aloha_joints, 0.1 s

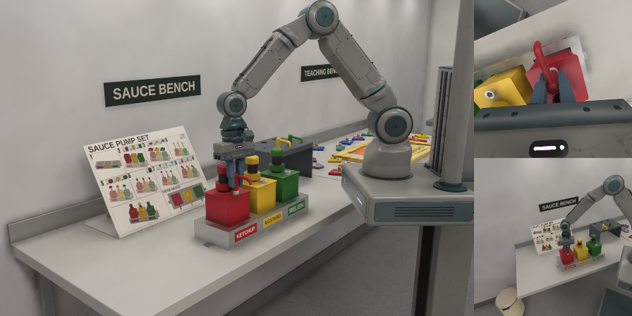R joints -1 32 17 106 -7 45 76, 530 135 174, -4 6 -100, 82 57 0, 16. Torso joints 569. Base. Camera 508 1374 564, 1 -97 -25, -100 -1 -1
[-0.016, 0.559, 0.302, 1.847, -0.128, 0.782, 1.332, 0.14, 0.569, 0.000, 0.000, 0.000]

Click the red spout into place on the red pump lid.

[-0.023, 0.586, 0.294, 1.848, -0.134, 0.760, 1.335, 0.00, 0.568, 0.000, 0.000, 0.000]
